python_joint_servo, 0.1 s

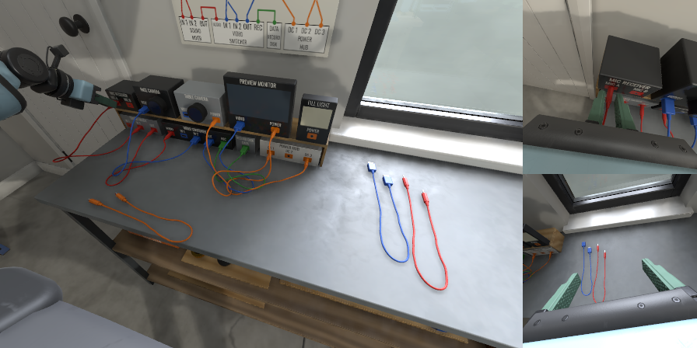R joints 129 79 -63 129 81 -79 42, 506 -343 263, 69 11 -71, 15 -99 -1, 110. L joints 123 68 -85 54 101 -49 -19, 675 655 117, 70 0 -71, 0 -100 0, 18. Torso joints 273. Base. Head 17 46. Camera 232 24 429, 67 21 -72, 29 -96 0
right.servo_j([2.243, 1.386, -1.094, 2.245, 1.407, -1.384, 0.727])
right.gripper.move(0.110)
left.servo_j([2.142, 1.185, -1.484, 0.935, 1.760, -0.850, -0.336])
left.gripper.move(0.018)
torso.move(0.273)
base.move(0.000, 0.000, 0.000)
head.move(0.299, 0.799)

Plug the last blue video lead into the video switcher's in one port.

left.servo_j([2.189, 1.286, -1.473, 1.085, 1.702, -0.893, -0.260])
